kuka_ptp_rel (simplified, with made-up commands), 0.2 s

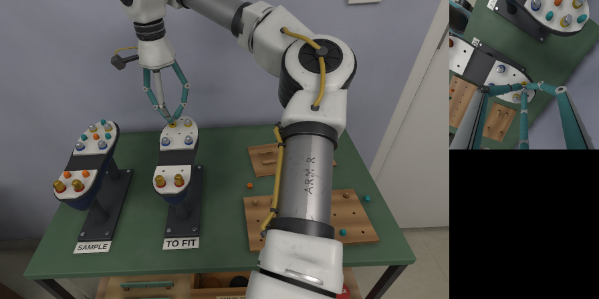R joints 135 20 -94 66 -70 104 -133, 663 -25 190, 0 0 -100, 100 2 0, 10, tips 0 -11 198, 10 6 199, -10 6 199. Torso joints 122. Base. Camera 87 -177 590, 74 3 -67, -2 -100 -6

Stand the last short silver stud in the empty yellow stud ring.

PTP_REL {A1 -0.09, A2 0.14, A3 0.01, A4 0.22, A5 -0.06, A6 -0.08, A7 0.07}
GRIP(0.0)
